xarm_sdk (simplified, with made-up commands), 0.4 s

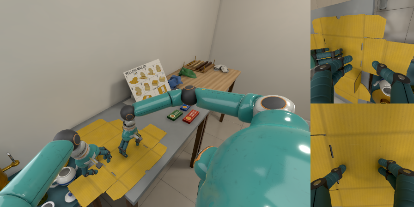R 551 -39 19, 0 1 -100, -1 100 1, 76, tips 0 -47 146, 12 46 147, -12 46 147. L 528 149 99, 6 -37 -93, 0 93 -37, 46, tips 0 32 146, 12 -31 146, -12 -31 146. Base. Camera 91 332 679, 53 -65 -54, -77 -64 2
right.set_servo_cartesian([550.8, -39.1, 19.4, 179.4, 0.1, -179.3])
right.set_gripper_position(513)
right.move_thumb(0.0, -47.3, 145.9)
right.move_index(11.5, 45.8, 147.0)
right.move_middle(-11.5, 46.0, 147.0)
left.set_servo_cartesian([527.9, 149.5, 98.9, -158.4, 3.0, -178.6])
left.set_gripper_position(308)
left.move_thumb(0.0, 31.8, 145.9)
left.move_index(11.5, -30.9, 146.2)
left.move_middle(-11.5, -31.1, 146.3)
base.move(0.0, 0.0, 0.0)

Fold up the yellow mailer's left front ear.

right.set_servo_cartesian([550.0, -39.6, 7.3, 180.6, -0.1, -179.5])
right.set_gripper_position(568)
right.move_thumb(0.0, -49.0, 146.3)
right.move_index(11.5, 51.3, 147.0)
right.move_middle(-11.5, 50.9, 147.4)
left.set_servo_cartesian([464.9, 175.3, 61.2, -152.6, 0.7, -179.3])
left.set_gripper_position(310)
left.move_thumb(0.0, 32.0, 145.8)
left.move_index(11.5, -31.2, 146.3)
left.move_middle(-11.5, -31.2, 146.3)
base.move(0.1, 0.0, 0.0)
